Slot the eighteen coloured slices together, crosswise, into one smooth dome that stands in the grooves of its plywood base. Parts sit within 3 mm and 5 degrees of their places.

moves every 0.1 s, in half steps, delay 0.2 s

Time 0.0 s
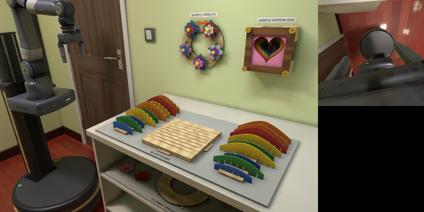C523 R391556540499600500456500410110e319480580

hold
R500494500
R500480500e500482500
R499464498e500464500
R497454499e498458501
R498452501e498458501
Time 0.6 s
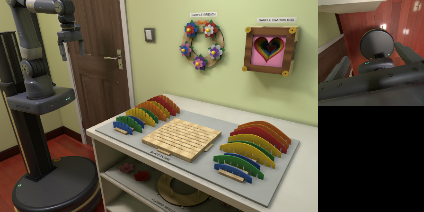C523 R391551540499600500456500410110e319476580

R500456500e500460500
R499458498e500460500
R499468498e502460499
R500482500e502468499
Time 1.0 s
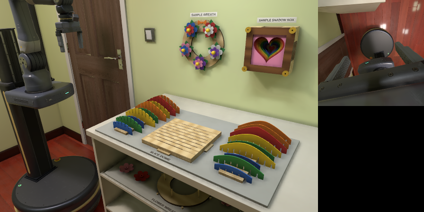C523 R391541540499600500456500410110e319467580

hold
hold
hold
hold
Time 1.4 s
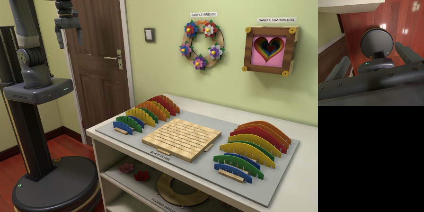C523 R391539540499600500456500410110e319462579

hold
B500498502
B501493506
B503485512
B505478517
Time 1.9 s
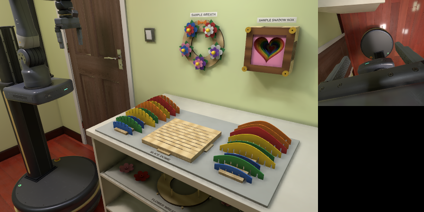C523 R392539540499600500456500410110e319463578

B506472522
B507466528
B509460533
B511455537
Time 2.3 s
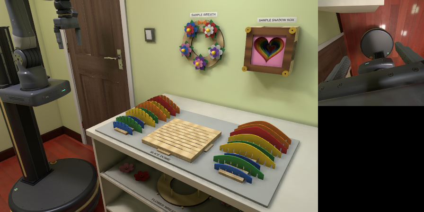C523 R392539535499600500461500408110e317463568

B512450541
B513445545
B513441547
B514438550
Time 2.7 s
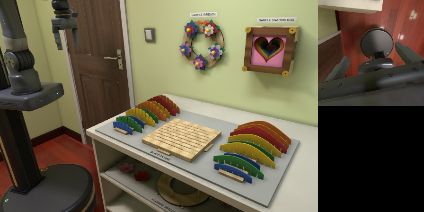C523 R393539525499600500473500404110e314463547

B516436553
B516434555
B517431557
B517430557
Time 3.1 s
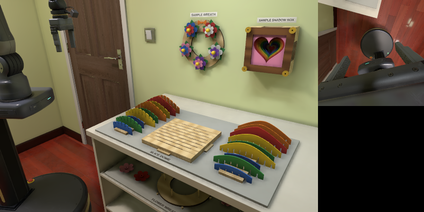C523 R396539511499600500488500401110e315463521

B517431556
R500500500 B517431557
B516433555
B516434554
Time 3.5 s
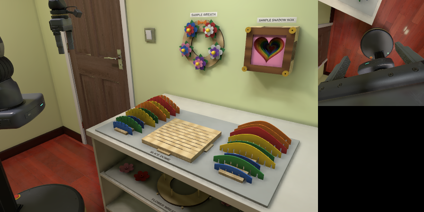C523 R401539499499600500504500400110e319463499

B516436552
B515440549
B513444546
B511449542
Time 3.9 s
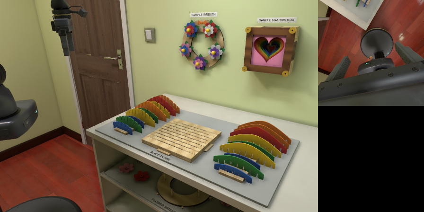C523 R409539487499600500520500402110e328463474

B510453538
B510458535
B508464529
B506470524
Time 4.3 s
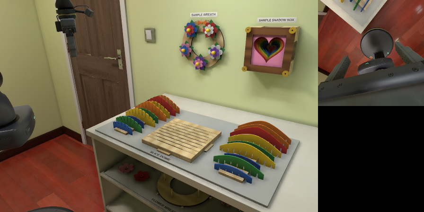C523 R416539478499600500533500406110e338463454

B505476519
B504483514
B502490509
hold
